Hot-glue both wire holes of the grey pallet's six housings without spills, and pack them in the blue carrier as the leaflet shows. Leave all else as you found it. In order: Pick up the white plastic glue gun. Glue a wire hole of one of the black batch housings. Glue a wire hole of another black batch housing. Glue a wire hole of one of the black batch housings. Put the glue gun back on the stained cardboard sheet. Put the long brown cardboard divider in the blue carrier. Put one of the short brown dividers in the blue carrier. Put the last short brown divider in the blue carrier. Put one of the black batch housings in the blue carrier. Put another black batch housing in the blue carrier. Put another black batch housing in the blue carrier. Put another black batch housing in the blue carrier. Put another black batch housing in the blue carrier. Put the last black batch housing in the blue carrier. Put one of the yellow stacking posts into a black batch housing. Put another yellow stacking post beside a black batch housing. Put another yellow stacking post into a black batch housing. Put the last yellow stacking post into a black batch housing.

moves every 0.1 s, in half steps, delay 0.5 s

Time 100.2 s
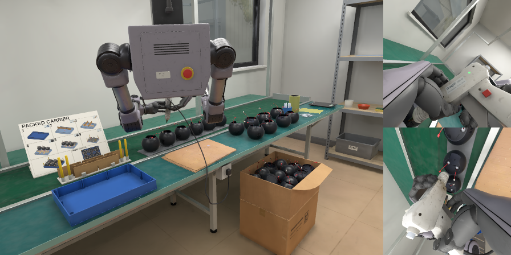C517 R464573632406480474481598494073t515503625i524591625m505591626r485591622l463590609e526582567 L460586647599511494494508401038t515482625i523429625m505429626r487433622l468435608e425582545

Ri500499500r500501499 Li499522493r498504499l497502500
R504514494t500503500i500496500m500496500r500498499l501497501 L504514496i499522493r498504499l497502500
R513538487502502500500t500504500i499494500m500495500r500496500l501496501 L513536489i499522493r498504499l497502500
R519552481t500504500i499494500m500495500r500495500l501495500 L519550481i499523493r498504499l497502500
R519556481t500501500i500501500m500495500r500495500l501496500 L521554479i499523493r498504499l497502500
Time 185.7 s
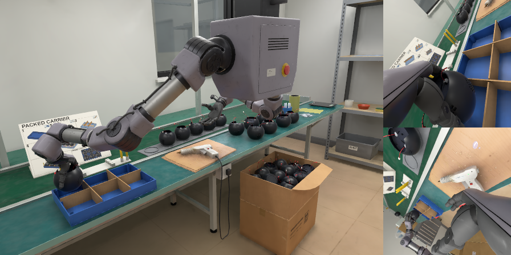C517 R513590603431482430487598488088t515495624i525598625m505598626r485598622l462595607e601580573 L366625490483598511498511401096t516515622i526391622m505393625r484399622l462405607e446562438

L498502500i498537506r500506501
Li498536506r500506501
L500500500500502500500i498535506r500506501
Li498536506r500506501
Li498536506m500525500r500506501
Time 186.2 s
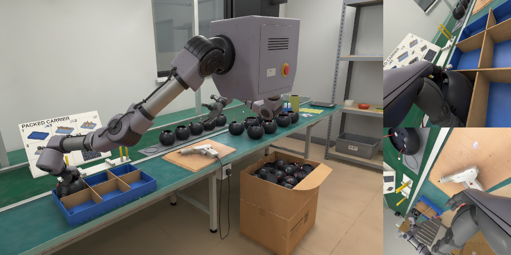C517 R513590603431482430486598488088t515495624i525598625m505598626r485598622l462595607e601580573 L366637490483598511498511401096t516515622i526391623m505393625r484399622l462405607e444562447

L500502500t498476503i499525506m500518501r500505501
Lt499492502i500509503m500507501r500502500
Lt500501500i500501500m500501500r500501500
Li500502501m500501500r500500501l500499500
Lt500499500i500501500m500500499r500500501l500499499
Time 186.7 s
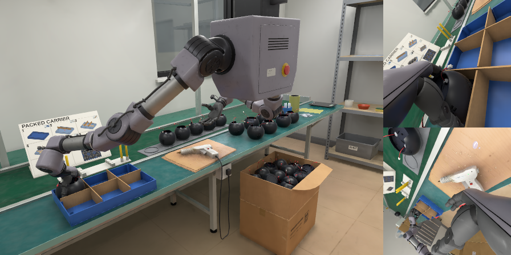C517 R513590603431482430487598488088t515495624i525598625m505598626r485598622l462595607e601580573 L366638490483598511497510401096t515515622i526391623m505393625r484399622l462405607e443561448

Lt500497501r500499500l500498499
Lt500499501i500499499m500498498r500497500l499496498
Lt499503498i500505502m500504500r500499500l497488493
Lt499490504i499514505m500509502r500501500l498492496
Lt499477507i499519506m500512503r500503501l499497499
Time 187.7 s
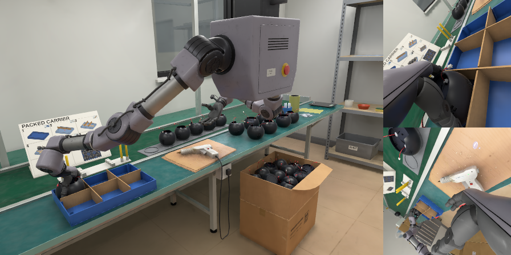C517 R513590603431482430486598488088t515495624i525598625m505598626r485598622l462595607e601580573 L366638490483598511497511401096t515520620i526392623m505393624r484397622l460399604e443561448

L500494498i500501500m500501500
L498456496t500500501i500500501m500500501
L500416498500498500500i500499500m500499500r500499500
L507410510500490500500t500500499i500497498m500497498r500495500l499497498
L518428531500478500500t500502498i501494496m500494496r499489496l498492495
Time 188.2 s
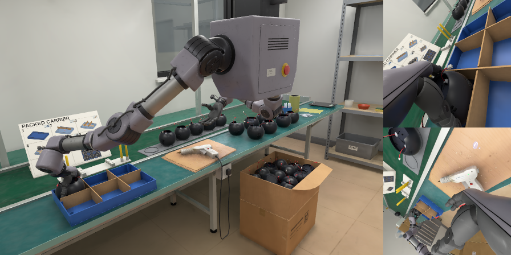C517 R513590603431482430486598488088t515495624i525598625m505598626r485598622l462595607e601580573 L366638490483598511497511401096t515521619i526392622m505393625r484397621l461400604e443561448

L533456556500460498500t500504497i501488492m500491494r499489495l498491494
L541480575500446498500t500505498i501488492m500491495r499491495l498490493
L547490585502438500500t500503499r499494496
L547490587502436502500i500499498
L547490587502436502500i500501501
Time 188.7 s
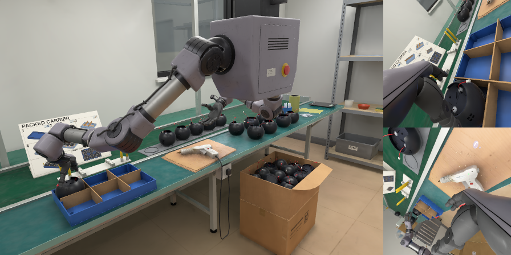C517 R513590603431482430486598488088t515495624i525598625m505598626r485598622l462595607e601580573 L366622491482598509503510401096t515521619i526392624m505391624r484394621l460398603e447563436

L547490587500434502500
L545490587500434502500
L545492585500436502500
L545492585498438500500
L547492587498438500500
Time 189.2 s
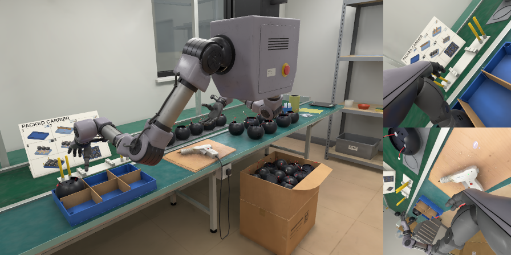C517 R513590603431482430487598488088t515495624i525598625m505598626r485598622l462595607e601580573 L377616511480598499552510415096t515526617i527381616m505381618r483382614l458387595e462577440

L547490589498436500500
L543492581498442500500
L527492554498464500500
L509496519498488500500
hold
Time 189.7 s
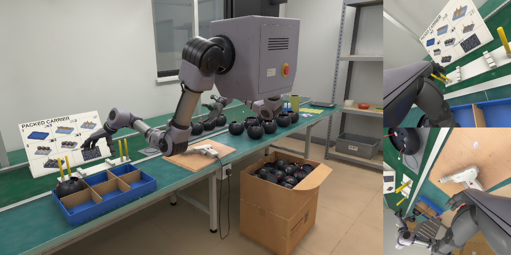C517 R513590603431482430486598488088t515495624i525598625m505598626r485598622l462595607e601580573 L390614533484598489592510462096t515526617i527381617m505381618r483381614l458387595e480585475

hold
hold
hold
L502502502
L502502504
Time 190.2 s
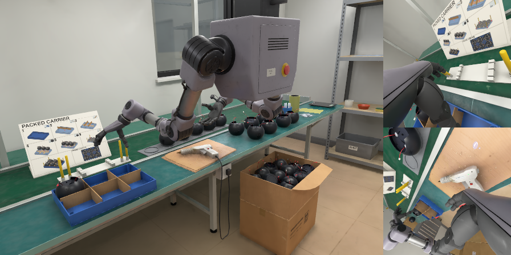C517 R513590603431482430486598488088t515495624i525598625m505598626r485598622l462595607e601580573 L397612546489598484599510495096t515526617i527381617m505381618r483381614l458387595e485577497

hold
hold
hold
B501499499
B503494496
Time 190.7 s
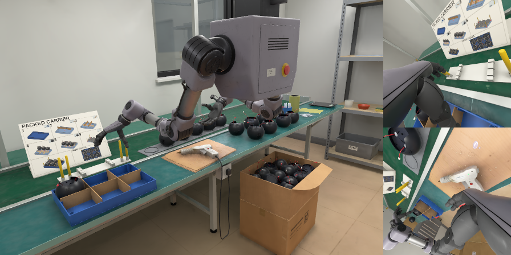C517 R513590603431482430486598488088t515495624i525598625m505598626r485598622l462595607e601580573 L397612546489598483599510495096t515526617i527381617m505381618r483381614l458387595e485577497

B507485491
B512473485
B517463479
B521455474
B524448470
B525443467
B526442466
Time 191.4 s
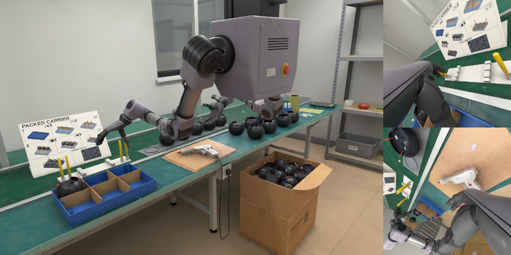C517 R515590606430482431486598488088t515495624i525598625m505598626r485598622l462595607e603580575 L399612551489598483599510494096t515526617i527381617m505381618r483381614l458387595e487577501

B525443467
B525444468
B522450471
B520455473
B517463478
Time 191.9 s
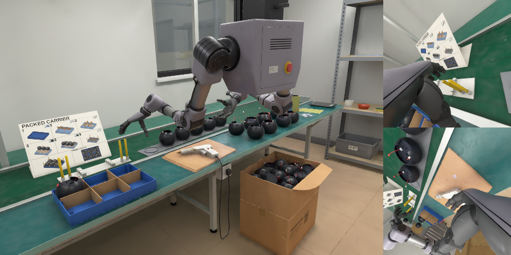C517 R541590636423482439485598490088t515495624i525598625m505598626r485598622l462595607e625580596 L419612593487598485598510483096t515526617i527381617m505381618r483381614l458387595e501577534

B512474485
B507484491
hold
hold
hold
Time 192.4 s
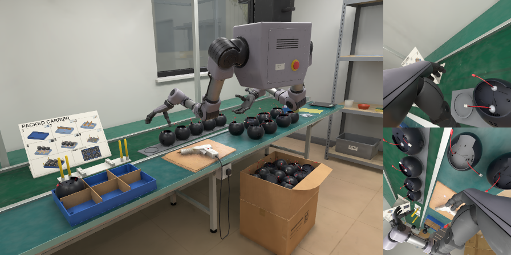C517 R573590665416482448484598492088t515495624i525598625m505598626r485598622l462595607e651580616 L447612637486598486595510472096t515526617i527381617m505381618r483381614l458387595e521577569

hold
hold
hold
hold
L500526500
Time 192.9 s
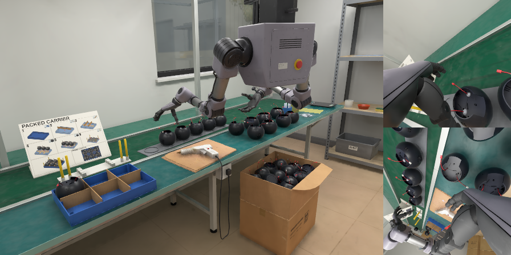C517 R582590672415482451484598492088t515495624i525598625m505598626r485598622l462595607e659580620 L455612648485598487595510469096t515526617i527381617m505381618r483381614l458387595e527577577

L500552500
L500562498
L498560498
L498560498
L500560498
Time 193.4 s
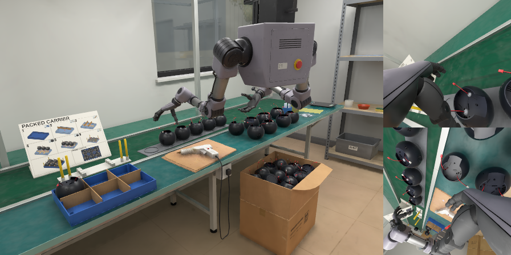C517 R582590672415482451484598492088t515495624i525598625m505598626r485598622l462595607e659580620 L455612648485598487595510469096t515526617i527381617m505381618r483381614l458387595e527577577

L500550498
L500540500t500498500i500504502m500503501r500501501l500502501
L500530502t500495501i499507504m500506503r500505503l501505504
L500522500t500495502m500501500
L500510500t500495503i499505503r500505503l501505503
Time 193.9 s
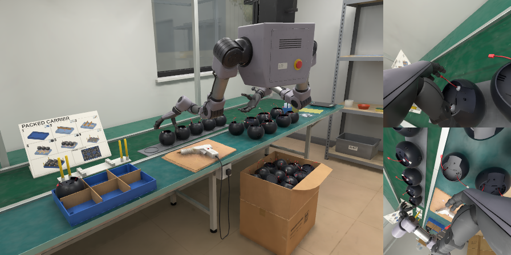C517 R582590672415482451484598492088t515495624i525598625m505598626r485598622l462595607e659580620 L455628648485598486595510469096t515526617i527381617m505381618r483381614l458387595e526577576

Lt500495503i500504502r500504503l501504503
Lt500498501i500499500r500504503
Li500503501m500501500l500502501
Lt500483505i499513504m500506502
Lt500484505i499513504
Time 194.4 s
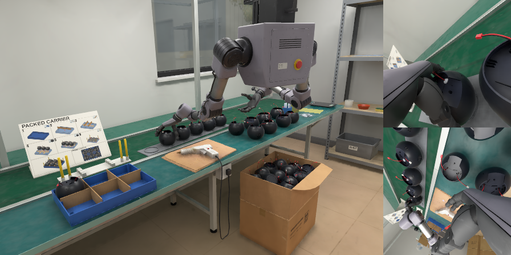C517 R582590672415482451484598492088t515495624i525598625m505598626r485598622l462595607e659580620 L455639648485598486595510469096t515522618i527387620m505385620r483385617l459391598e525577577

Lt500482503i499514504m500507503r500502501l500501501
Lt501482503i499515505m500505502r500504502l501503502
Lt501481503i499516505m500504502
Lt501480504i499518506m500504502
Lt501479504r500501500
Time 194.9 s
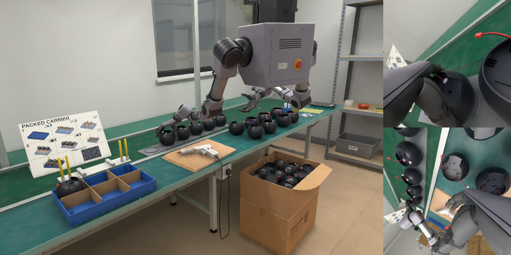C517 R582590672415482451484598492088t515495624i525598625m505598626r485598622l462595607e659580620 L455639648485598487595510469096t515517621i526391622m505384619r484390620l460396601e525577577

Lt502477504i499520506
hold
L500502498t503474504i498522506
L500492498
L500476496t503472504i498524506m500504500
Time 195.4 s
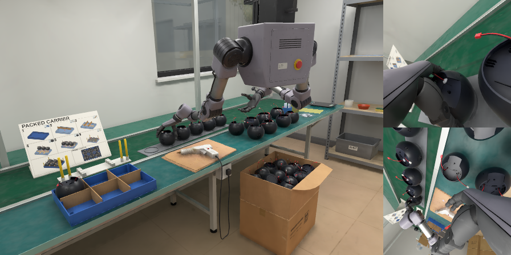C517 R582590672415482451484598492088t515495624i525598625m505598626r485598622l462595607e659580620 L455639648485598487595510469096t514514621i526390622m505390622r484394622l460399603e525577577

L494448494500506500500
L485430483500514500500t502470504i498524506m500505501
L467436458500530500500t502468503i498524506
L452452437500546500500
L445462424498554500500t502467503i498526506m500506501
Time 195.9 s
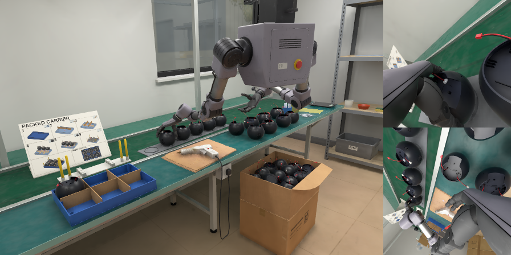C517 R582590672415482451484598492088t515495624i525598625m505598626r485598622l462595607e659580620 L455638648485598487595511469096t514514621i526389622m505391622r484395622l460399603e525577577

L445462424500556500500t502466502i498528506m500507500
L446462427500556500500t502466502i498529507m500508501
L444464426500556500500t503465502i498530507m499509501
L443464424500556500500t502465502i497532507m499511502r500501500
L443464424500556500500
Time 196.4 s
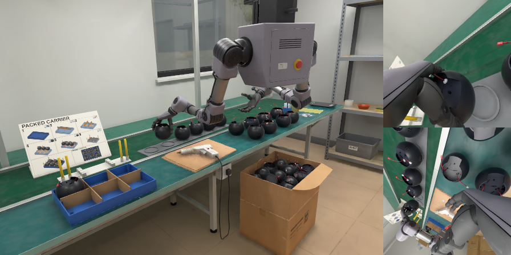C517 R582590672415482451484598492088t515495624i525598625m505598626r485598622l462595607e659580620 L449624639483598491586510449096t515513622i527389622m505390622r484395622l460399603e523584564

L443464424500556498500
L443464424502556498500
L441462422502556498500r500507502
L441464422500554498500
L439464422500554498500
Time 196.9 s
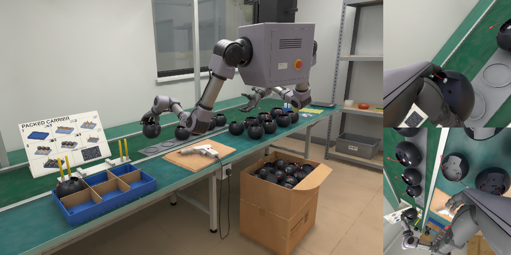C517 R582590672415482451484598492088t515495624i525598625m505598626r485598622l462595607e659580620 L436615621480598499552510415096t515511623i527387621m505389622r484394622l460399603e501584533

L440462428500550498500
L463474456500530498500t502466502i497533507r500505501
L485490485
L498500498500500498500
hold
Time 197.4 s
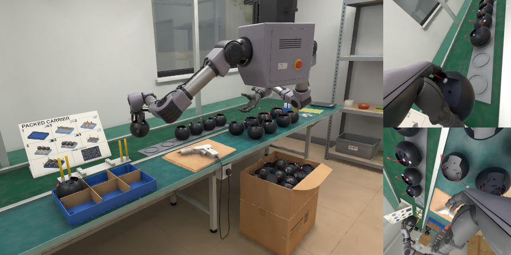C517 R582590672415482451484598492088t515495624i525598625m505598626r485598622l462595607e659580620 L421606601482598510500510400096t515512623i527388621m505389622r484396622l460399603e473556505

hold
hold
hold
L498498498
L496498498t501467502i497534507
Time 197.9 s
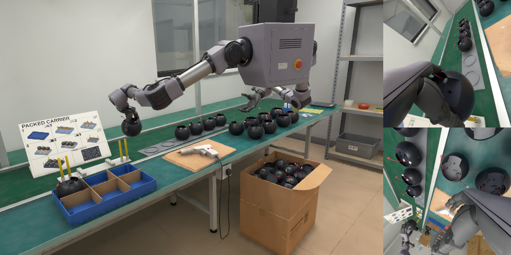C517 R582590672415482451484598492088t515495624i525598625m505598626r485598622l462595607e659580620 L412600590486598515471510405096t516512623i527389622m505389622r484396622l460399603e466545504

hold
hold
hold
B498504504
B493514516
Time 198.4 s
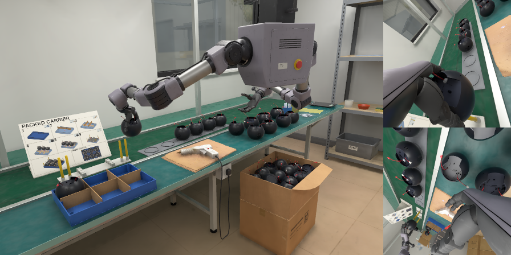C517 R582590672415482451484598492088t515495624i525598625m505598626r485598622l462595607e659580620 L412600589486598515471511405096t516512623i527389622m505389622r484396622l460399603e466544504

L496498496 B486528533
Lt500468502i497534507r500506501 B479539547
B475546555
B474548556
B477544551
B482535542
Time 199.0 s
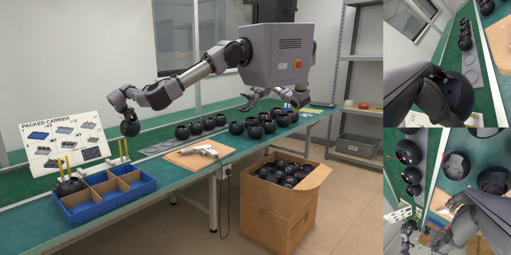C517 R578590671416483449484598492088t515495624i525598625m505598626r485598622l462595607e656579619 L410600585486598515473511404096t516512623i527389622m505389622r484396622l460399603e465545499

B488522527
B495508511
hold
hold
Lt500469502i497535507
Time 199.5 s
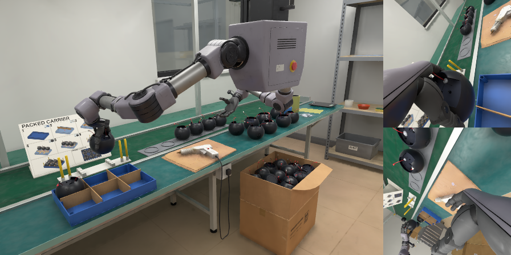C517 R539590641427482434486598489088t515495624i525598625m505598626r485598622l462595607e625580607 L390600524483598512492510401096t515512623i527389622m505389622r484396622l460399603e462544452

hold
hold
hold
L500526500
L500554500
